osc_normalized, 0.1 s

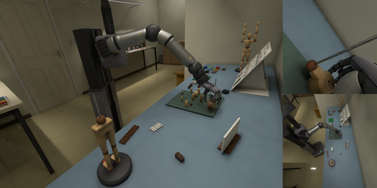R 643 -240 775, -4 -6 -100, 87 -50 -1, 32, tips 13 9 104, 13 70 105, 5 36 63, -9 34 55. Base. Camera 432 -922 1143, -22 89 -40, 98 19 -12

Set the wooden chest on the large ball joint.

[0.000, 0.000, 0.000, 0.000, 0.000, 0.000, 0.40, 0.000, 0.006, 0.000, 0.000, -0.006, 0.000, 0.000, 0.000, 0.000, 0.000, 0.000, 0.000, 0.000, 0.000, 0.000]
